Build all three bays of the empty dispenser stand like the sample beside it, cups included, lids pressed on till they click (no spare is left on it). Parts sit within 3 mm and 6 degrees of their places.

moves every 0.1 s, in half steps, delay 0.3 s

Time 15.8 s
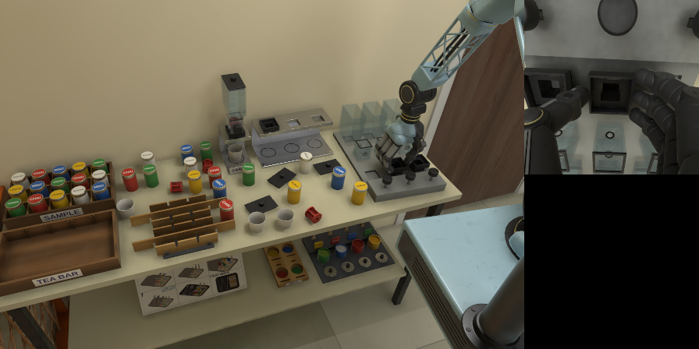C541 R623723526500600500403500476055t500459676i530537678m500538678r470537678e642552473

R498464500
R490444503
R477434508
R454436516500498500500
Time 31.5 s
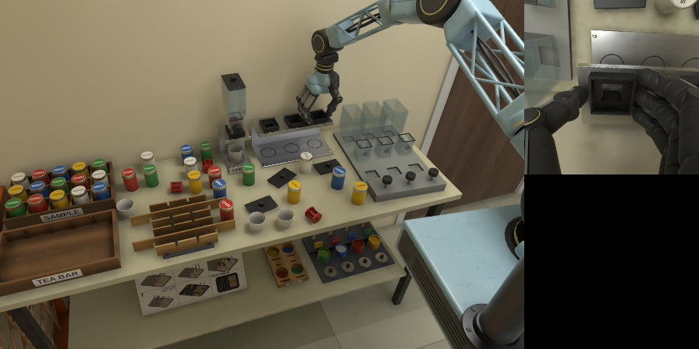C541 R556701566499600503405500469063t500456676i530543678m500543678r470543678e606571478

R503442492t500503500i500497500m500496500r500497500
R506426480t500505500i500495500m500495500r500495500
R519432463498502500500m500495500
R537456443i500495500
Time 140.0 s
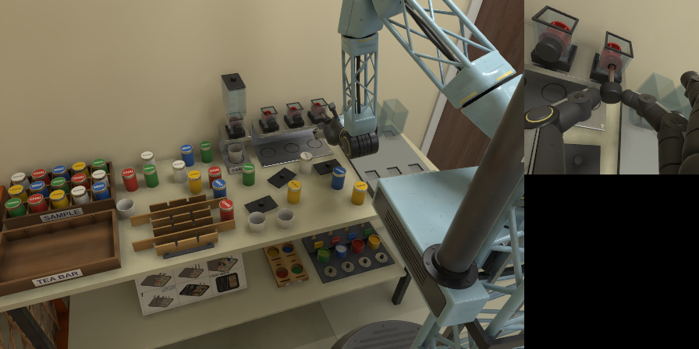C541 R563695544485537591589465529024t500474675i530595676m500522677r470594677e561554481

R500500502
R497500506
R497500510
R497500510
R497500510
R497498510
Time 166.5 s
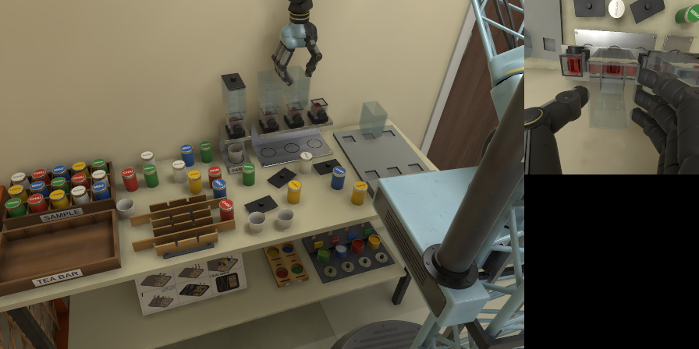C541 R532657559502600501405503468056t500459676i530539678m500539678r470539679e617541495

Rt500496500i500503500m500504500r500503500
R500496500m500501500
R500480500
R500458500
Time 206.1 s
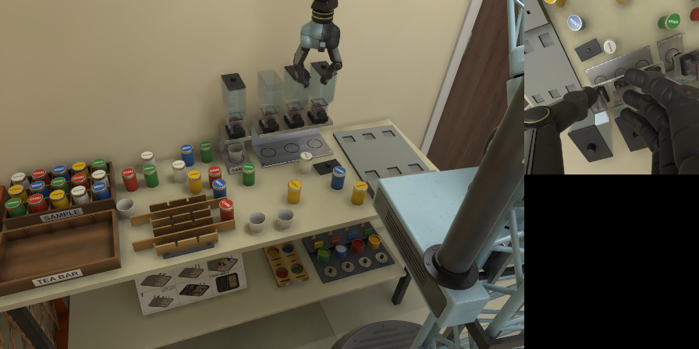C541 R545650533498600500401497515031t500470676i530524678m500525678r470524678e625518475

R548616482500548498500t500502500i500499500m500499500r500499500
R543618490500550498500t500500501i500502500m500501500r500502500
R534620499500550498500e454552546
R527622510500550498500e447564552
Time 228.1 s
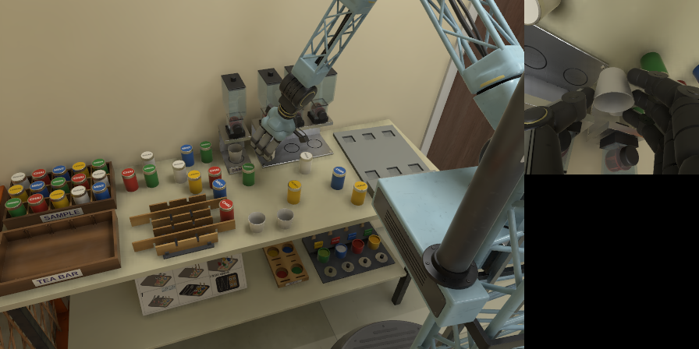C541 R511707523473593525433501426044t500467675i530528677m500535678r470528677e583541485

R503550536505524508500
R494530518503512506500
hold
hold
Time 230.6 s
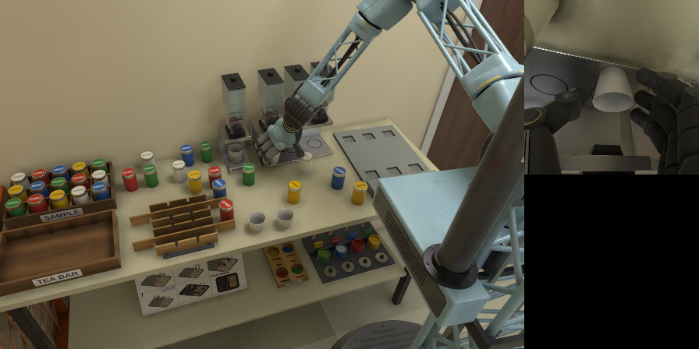C541 R516725539473589536415496447059t500459675i530539678m500541678r470539678e596565504

R507496470512498481500i500499500m500499500r500499500
R513498471510498481500t500501500
R514496473510498479500t500504500i500498500m500498500r500498500
R516498475512498479500t500502500i500498500m500498500
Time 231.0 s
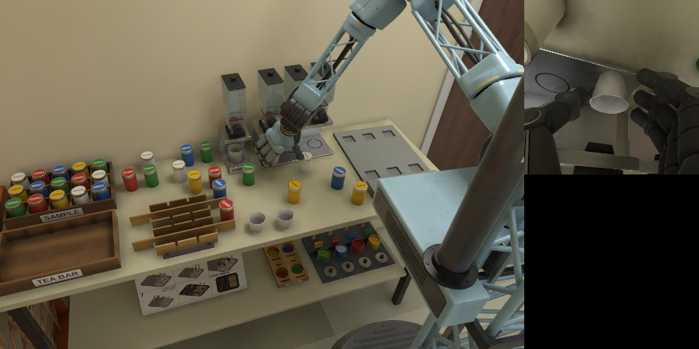C541 R516724535480589541416506446058t500458676i530540678m500540678r470540678e591563502

R516498477512496479500t500504500i500495500m500495500r500495500
R518498481510498479500t500504500i500495500m500495500r500495500
R519498486510498479500t500504500i500495500m500495500r500495500
R519500488510498479500t500505500i500494500m500495500r500495500
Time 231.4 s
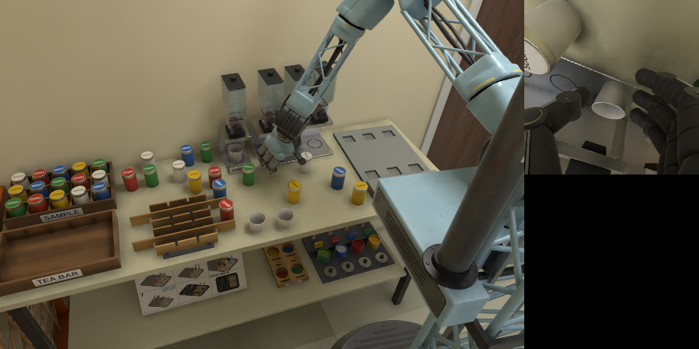C541 R520724529491587548419522445054t500460676i530538678m500538678r470538678e581560496

R521502492510498479500t500504500i500495500m500495500r500495500
R518502496510498479500t500504500i500495500m500495500r500495500
R518502502510498481500t500504500m500496500r500496500
R509500507507500487500t500504500m500497500
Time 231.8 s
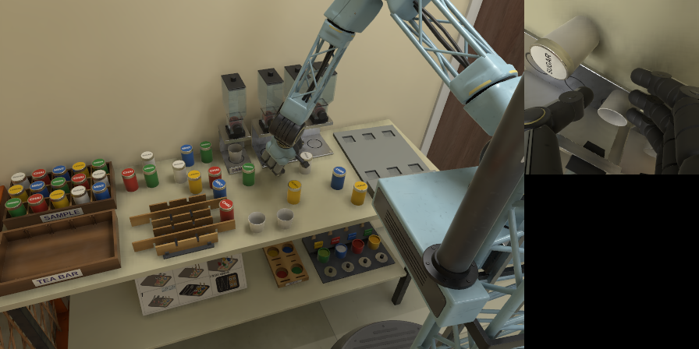C541 R524723527503584554425538446044t500465676i530531678m500532678r470532678e572559491

R503500512t500502500i500498500m500499500
R496500518t500499500i500499500
R494500520500500500500t500499500
R494498520t500503500i500499500m500498500r500499500
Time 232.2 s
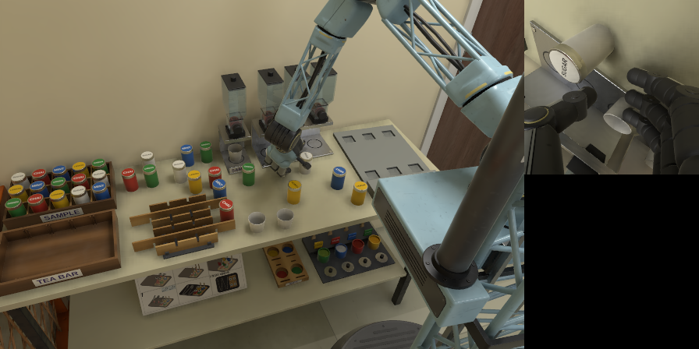C541 R527723528512580559431549447035t500469676i530528678m500528678r470527678e565561488

R494498520t500506499i500497499m500497499r500497499
R494498520t500508498i500496499m500496499r500496499
R492500517t500500501i500501500m500501500r500501500
R494500518t500498501
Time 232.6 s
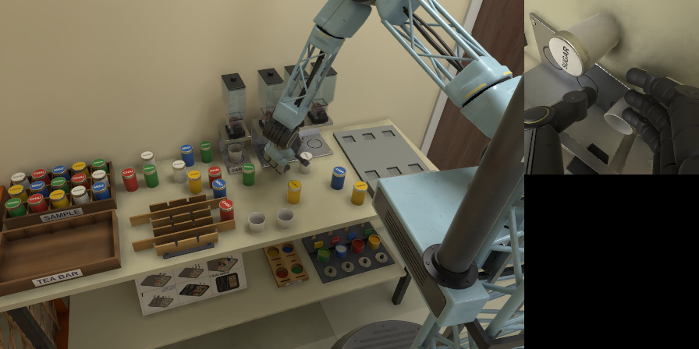C541 R526723532512580559431549447034t500470676i530526678m500527678r470527678e565562489

R494500518
R497500512
R498500504
hold
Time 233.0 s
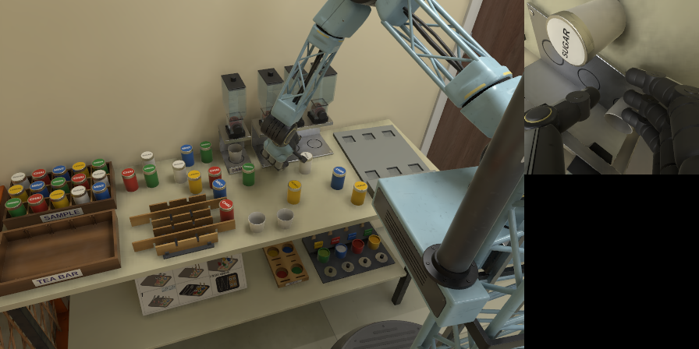C541 R525723536512580559431549447031t500472676i530526678m500526678r470526678e565563489

hold
R506500501
R508498501498498498500e511498507
R506498504e509500507
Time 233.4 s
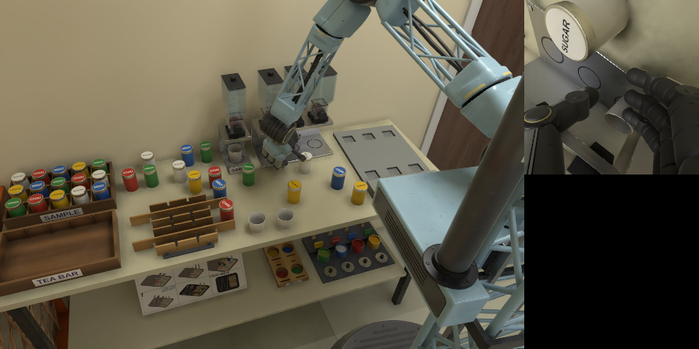C541 R524723537512580559431549447032t500471676i530527678m500527678r470527678e565563489

R499500508
R497500510
R495500512
R497498514
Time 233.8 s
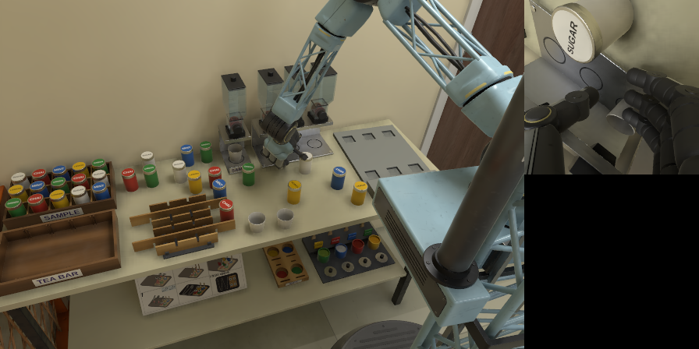C541 R525723537512580558432549446032t500471676i530527678m500527678r470527678e567563490

R495500512
hold
hold
hold
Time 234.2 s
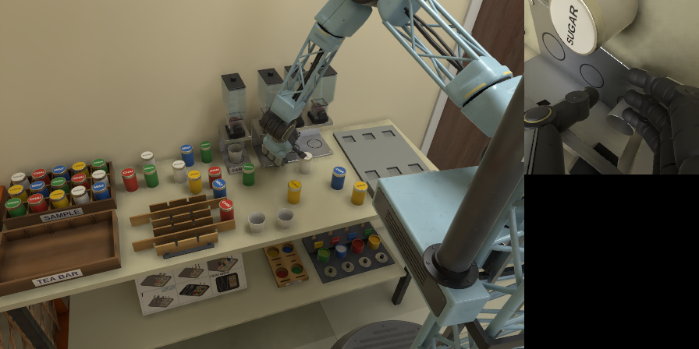C541 R524723540512580558432549446032t500471676i530527678m500527678r470527678e567563491

R500498502
hold
R500500502
hold
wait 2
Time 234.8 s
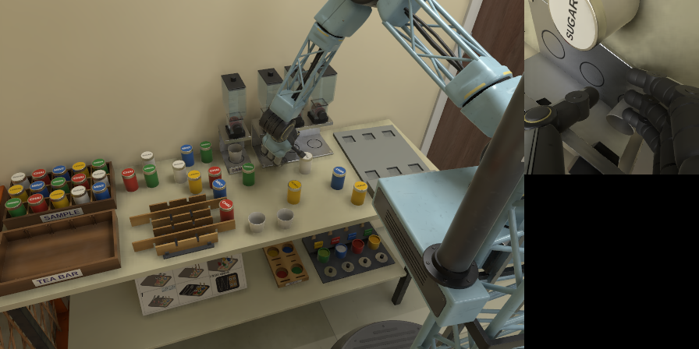C541 R524723541512580558432549446032t500471676i530527678m500527678r470527678e567564491

R505498492
R508496483
R510486473
R511472465
R514458455498498500500
R519448445496496502500t500498500i500502500m500502500r500502500
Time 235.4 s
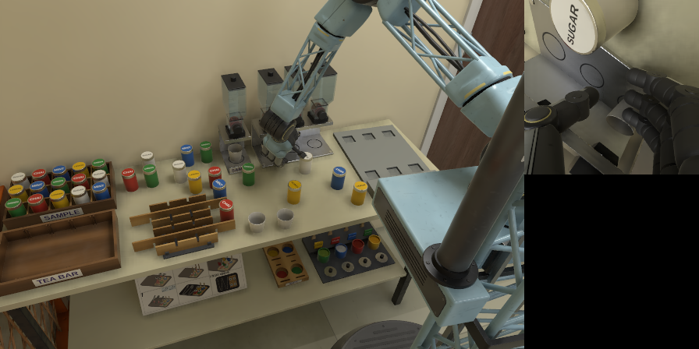C541 R524723539512580558432549446032t500471676i530527678m500527678r470527678e567563490

R521440438490490503500t500494500i500506500m500505500r500505500e540426477
R522434428486484505500t500491500i500509500m500509500r500508500e556416475
R516444411481478508500t500489500i500511500m500511500r500510500
R507460396477474510500t500490500i500510500m500510500r500510500
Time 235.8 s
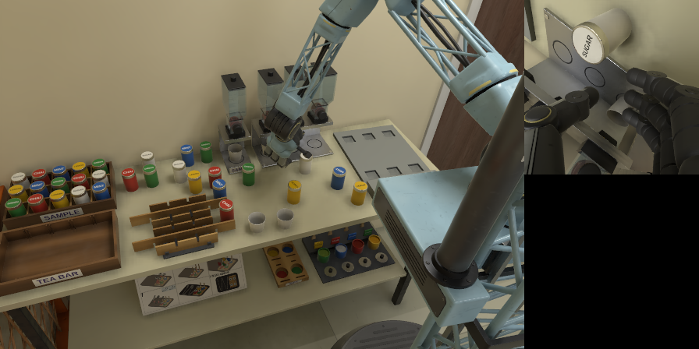C541 R527715530511581557432548444032t500471676i530527678m500527678r470527678e569553486

R496478387477472510500
R490490385479472512500
R486498384481472512500i500501500
R486502386481472514500
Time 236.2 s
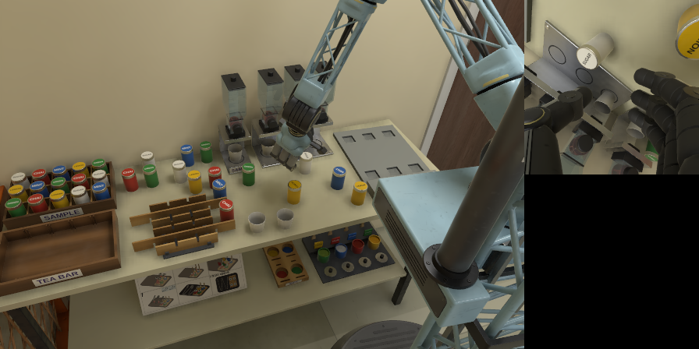C541 R530704511498588548439537429053t500461676i530538678m500538678r470537678e580537481

R484512384481470516500
R485522388482470519500
R486536402484470519500
R487548419486470521500
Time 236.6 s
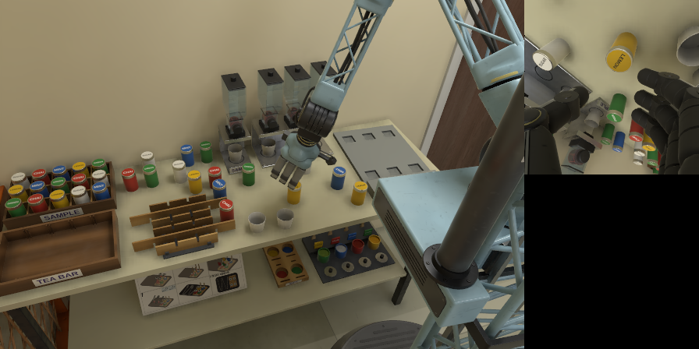C541 R527702487481592534453522415060t500458676i530541678m500541678r470541678e586533480

R490550447488474519500
R496544476491482513500
R499528494
R500512498498498504500
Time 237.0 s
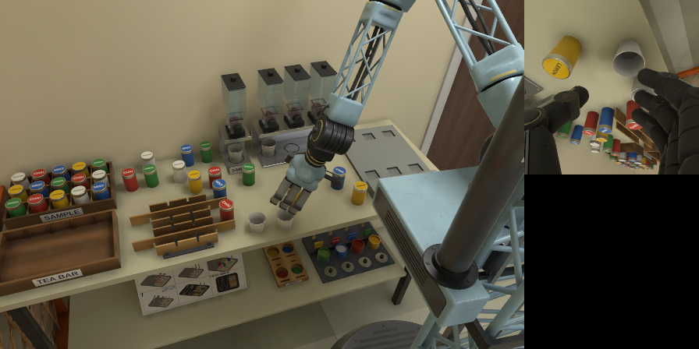C541 R523709465465592518470508405060t500457676i530541678m500541678r470541678e592546493

hold
hold
R502518502500498500500e516536521
R502536502e525564536
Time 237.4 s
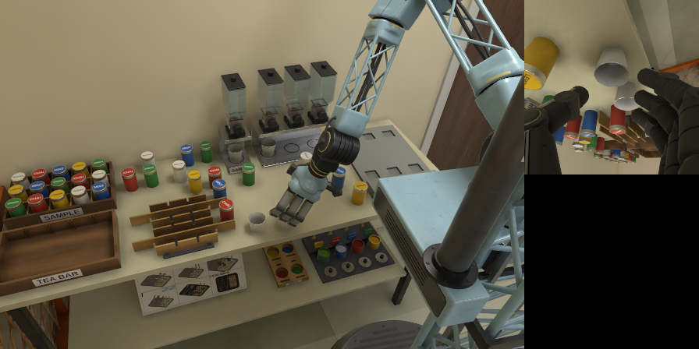C541 R523715462458590512478502403060t500457676i530541678m500541678r470541678e598557501

R504542502e517566534
R502536502
R500532500
R500530500t500502500i500498500m500499500r500499500
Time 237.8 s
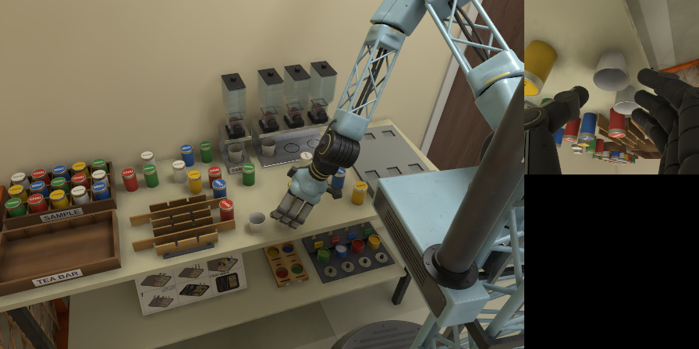C541 R523719462458590511478502402060t500457676i530541678m500541678r470541678e600564505

R500518500t500505500i500495500m500495500r500495500
Rt500509500i500491500m500492500r500492500
Rt500506500i500490500m500489500r500489500
Ri500498500m500499500r500499500
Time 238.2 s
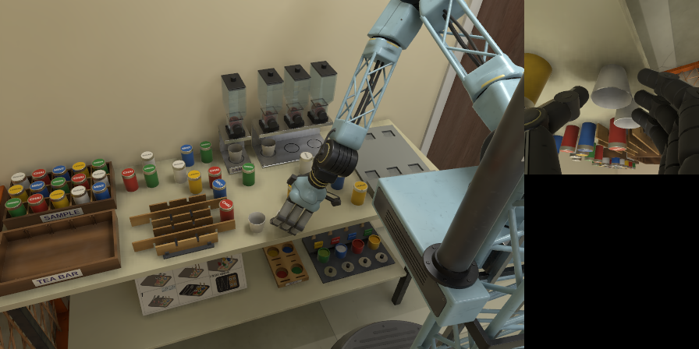C541 R523726462458590511478502402060t500458676i530541678m500541678r470541678e601573509

Ri500499500m500501500r500500501
Ri500498500m500501500r500499500
Ri500499500m500498500r500499500
Rt500504499i500498499m500497499r500497499
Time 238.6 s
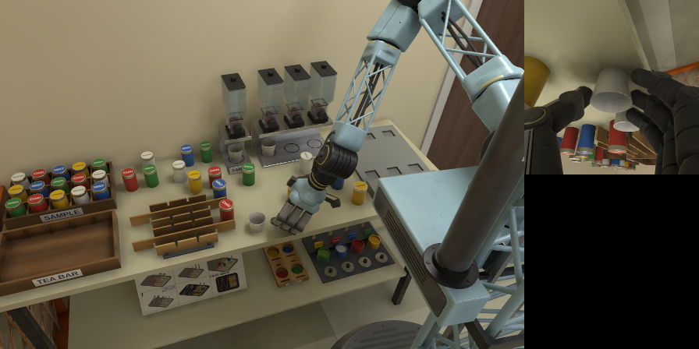C541 R523727462458590511478502402046t500464676i530532678m500533678r470532678e601574509

Rt500508498i500497499m500495499r500497499
R500496500t500508498m500495499r500496499
R500480500i500497500
R500462500m500493499
R502442500i500498500
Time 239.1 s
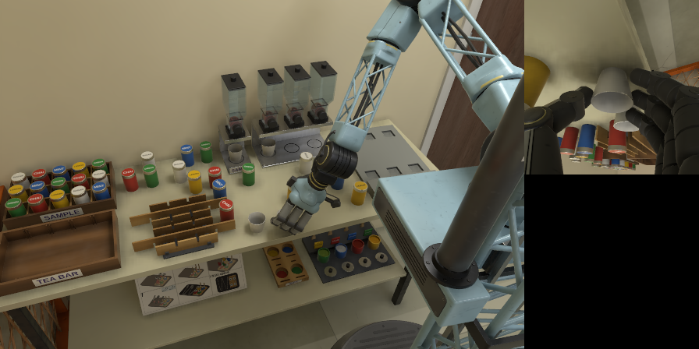C541 R523727462458590511478502402045t500466676i530530677m500534678r470531678e601574509

R503432506500502500500t500506499m500492499r500499500
R506430527500510498500
R510436551498518498500
R510450575498524498500e525420460
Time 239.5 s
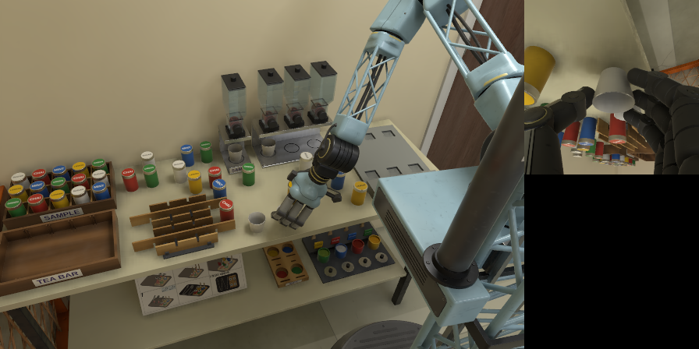C541 R523720462458590511478502402044t500467675i530527677m500535678r470529677e602566506

R514462594498530496500i500499500m500491498r500499500
R515474608498536496500
R516482616500538498500
R520488620502540498500
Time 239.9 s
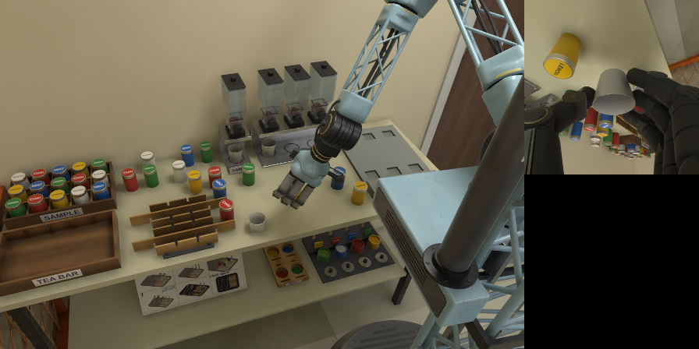C541 R525706472460590516467502406043t500468675i530527677m500535678r470528677e607548499

R518490620502540500500
R518490620504540500500
R518490620504540502500e500494496
R518492618504540502500e498502500
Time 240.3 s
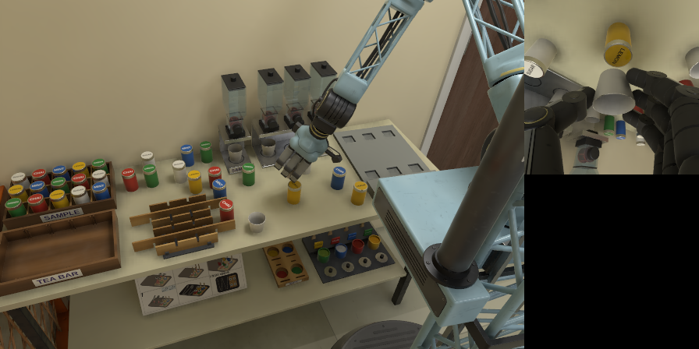C541 R529702497467591525443502418043t500468675i530526677m500535678r470527677e611540494

R517498612506536503500e501512510
R516518590506526503500
R513538563504516502500
R511554539
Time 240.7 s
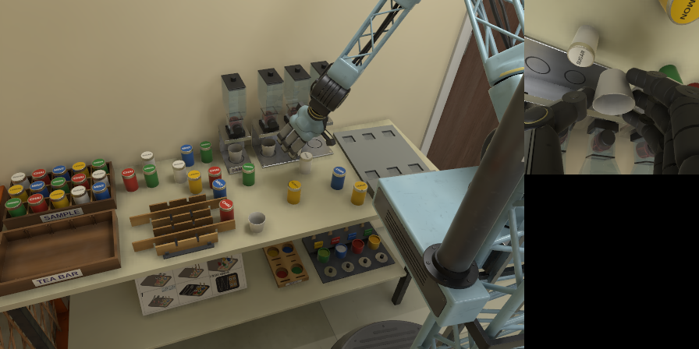C541 R533700522475590535422502438043t500468675i530526677m500535678r470527677e612539493

R510558529
R510558523
R508556523
R506552521
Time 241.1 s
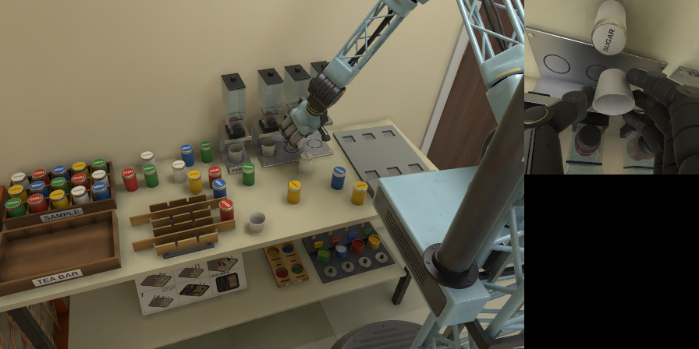C541 R536707537479589540414502449043t500468675i530526677m500535678r470527677e613548499

R507542517
R505524508
hold
R500500500
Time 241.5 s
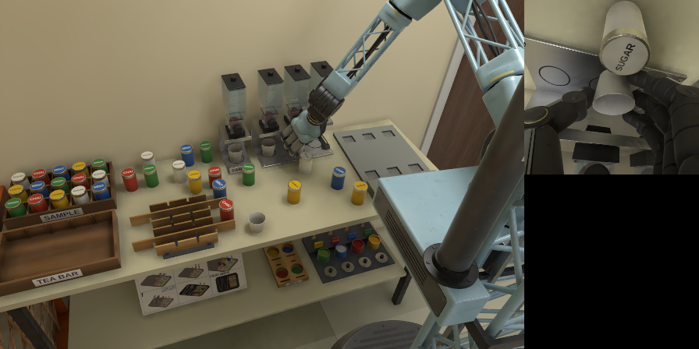C541 R537719542479589540414503449043t500468675i530526677m500535678r470527677e614559506

hold
R500500502
R499504510496500502500
R496508518494502503500
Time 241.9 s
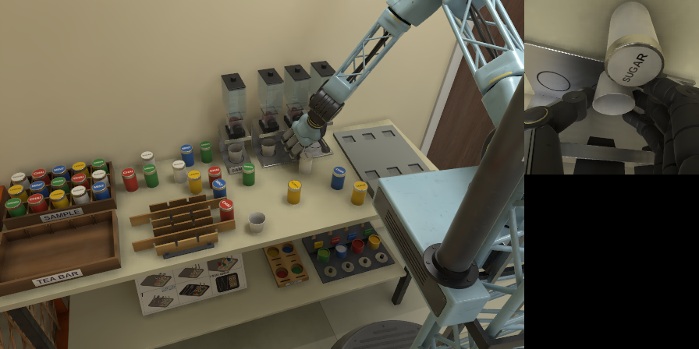C541 R538722543479589540414503449043t500468675i530526677m500535678r470527677e614563507

R496510522492502505500
R494510520492500503500
R497510514494500503500
R499510510t500504500m500493499r500499500
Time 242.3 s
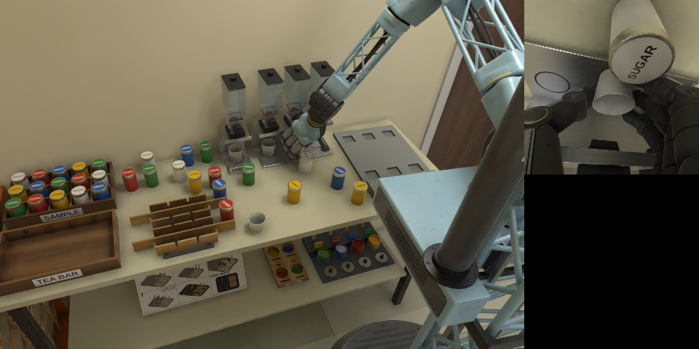C541 R538724546478590538413500450043t500468675i530526677m500535678r470527677e614563507

R502506504t500501500m500498500r500499500
Rt500499500m500501500r500501500
Ri500501500
Rt500499500i500502500m500501500r500502500
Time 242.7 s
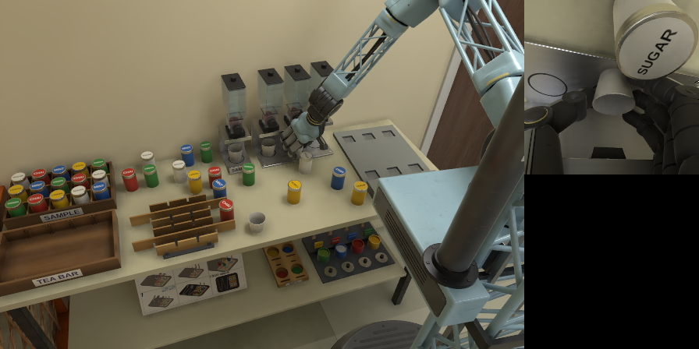C541 R537726549476591534414496450043t500468675i530526677m500535678r470527677e613565508

Rt500499500m500501500r500502500
Rt500497500i500504500m500503500r500504500
Rt500493500i500509501m500506500r500510501
Rt500492500i500511500r500513500
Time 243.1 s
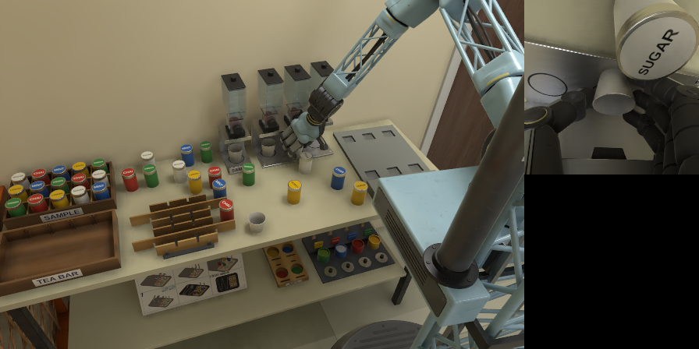C541 R537726549476591535414496450046t500467675i530527677m500536679r470528677e614565508

Ri500509500r500510500
Rm500500499r500504500
hold
R502500498i500501501m500498500
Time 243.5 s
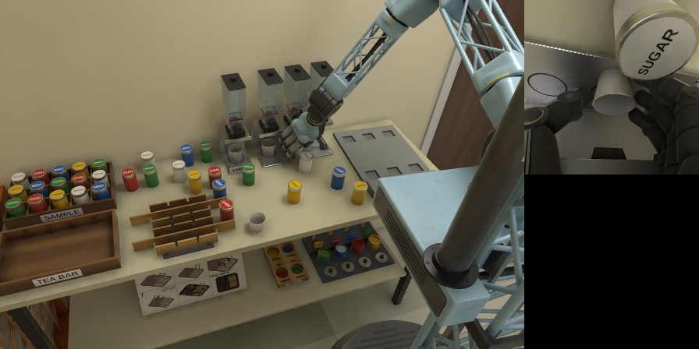C541 R537726549476591535414496450057t500461676i530536678m500541679r470538678e614565508

R507500485500498500500
R511498471
R509498461502494502500
R506500458504492502500
R498500458504490504500
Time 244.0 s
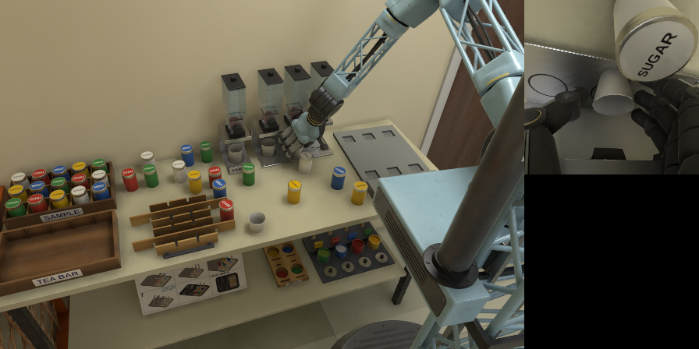C541 R537726547476591534414496449058t500459675i530540678m500540678r470540678e615565508

R489500459506486504500
R483500462506482504500
R481500468507482507500
R480500474507482507500
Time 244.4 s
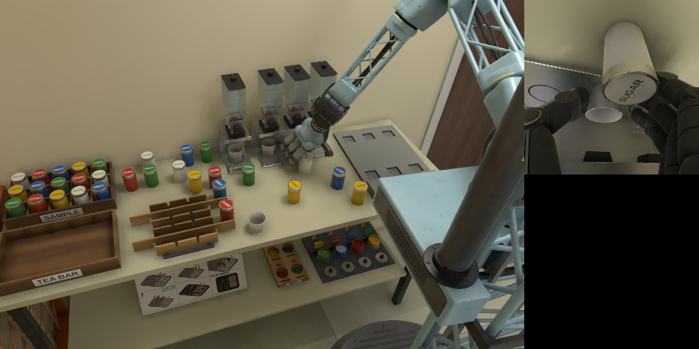C541 R538726539473590535417496445058t500459675i530540678m500540678r470540678e621567509

R481500482507482507500
R486500497506488504500
R491500511
R492500519
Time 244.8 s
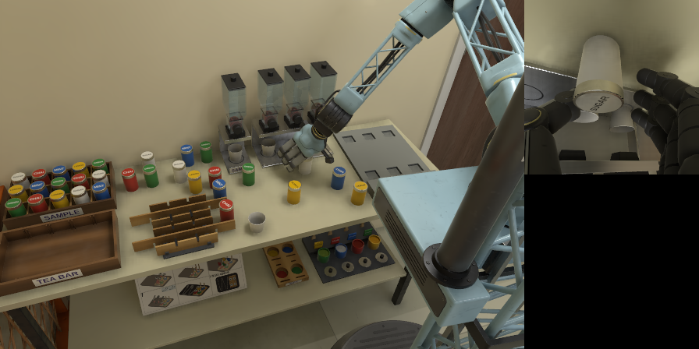C541 R534725532465587535424496435058t500459675i530540678m500540678r470540678e627572511

R492500519
R494500520
R494498522
R494500520
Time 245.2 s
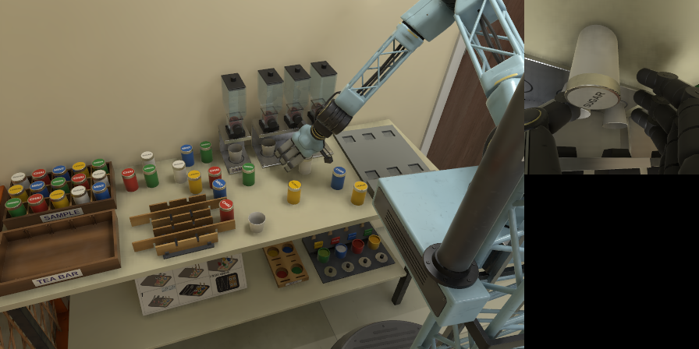C541 R532726533461585536428496431058t500459675i530540678m500540678r470540678e628574512

R494500518
R497500512
hold
hold
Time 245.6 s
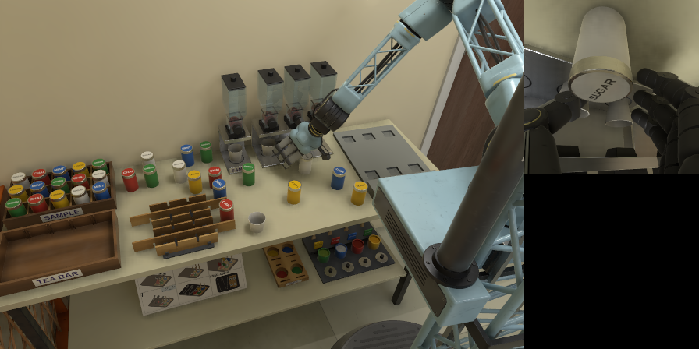C541 R530725538461585536428496431058t500459675i530540678m500540678r470540678e626573512

hold
R508500501
R512500501
R510500503500500498500
R501500506
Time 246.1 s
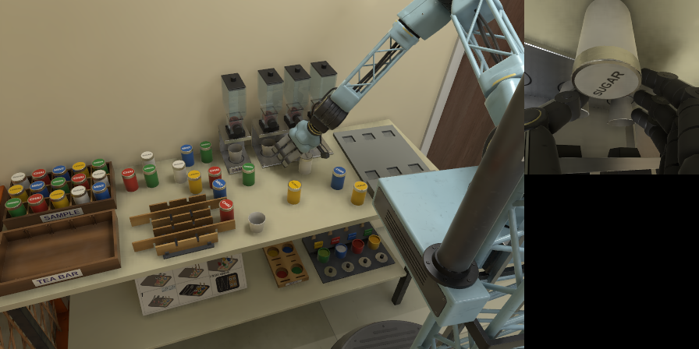C541 R530726539461585536428496431058t500459675i530540678m500540678r470540678e626573512

R493500507
R495500510
R495500510
R495500508
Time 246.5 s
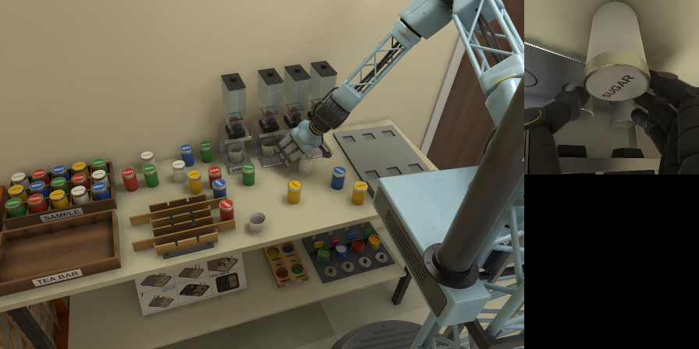C541 R531726540462585536428497431058t500459675i530540678m500540678r470540678e626573512

R498500504
hold
hold
hold
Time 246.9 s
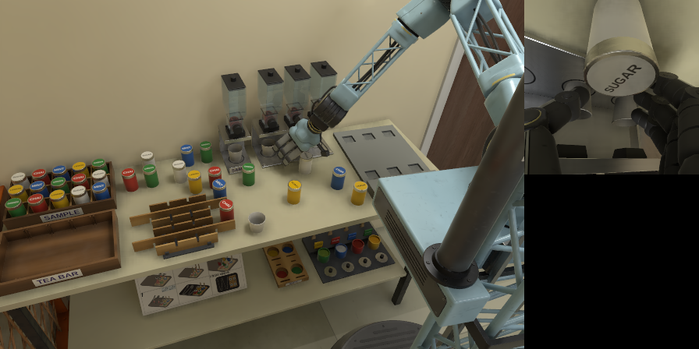C541 R530726542462585536428497431058t500459675i530540678m500540678r470540678e625572512

R503500490
R508498481
R510498473
R511498471
R512500477500502502500
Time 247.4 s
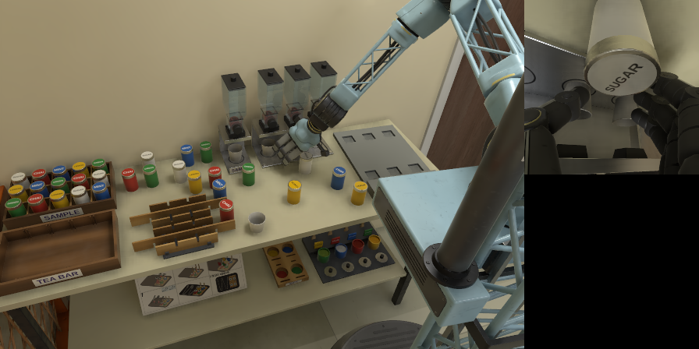C541 R531726541462585536428497431058t500459675i530540678m500540678r470540678e625572512

R513498491502504504500
R511498511505508506500
R511496531507510509500
R511496539507512511500e540528505
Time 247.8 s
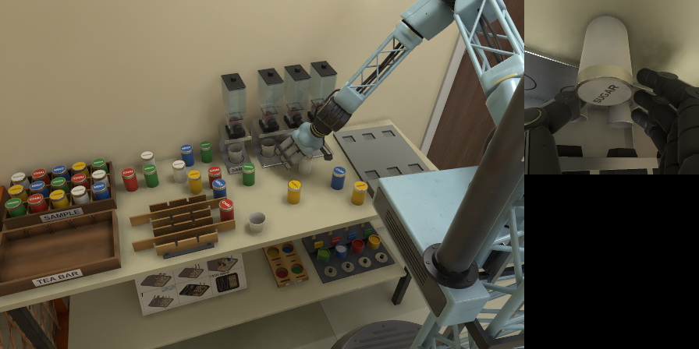C541 R533725536462585536428497431058t500459675i530540678m500540678r470540678e629573512

R511494539507512511500e540532505
R509494535507510509500e540534505
R509496531507510509500e536534505
R504498524
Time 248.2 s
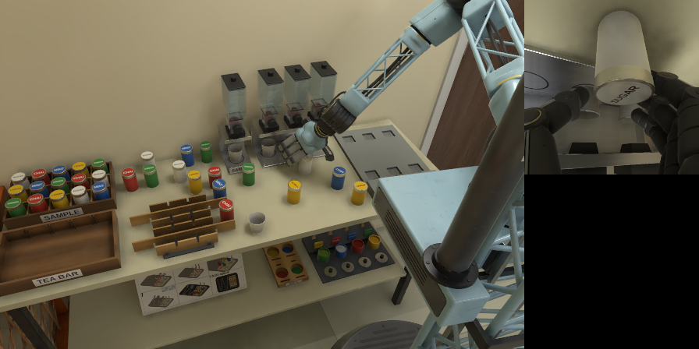C541 R535725541460581542423495436058t500459675i530540678m500540678r470540678e636578513

R498500518
hold
hold
hold
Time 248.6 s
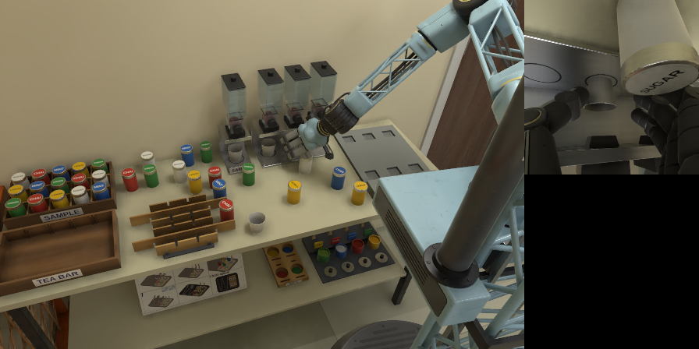C541 R537724547459577548419493441058t500459675i530540678m500540678r470540678e643584514

R498498500
hold
R499500506
R503500510500502502500
